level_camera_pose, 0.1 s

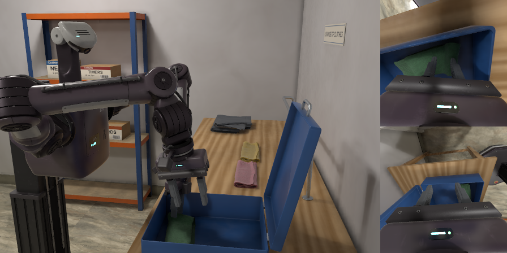R 1 382 751, 20 98 10, -96 17 21, 54. L -47 614 1117, -5 99 -12, 44 13 89, 33. Base. Camera 674, 0 26 97, 100 0 0
R500595438520598510404517521054 L488654529495599488544513589033 B500500500

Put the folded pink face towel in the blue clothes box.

L488654531497600493545508589039
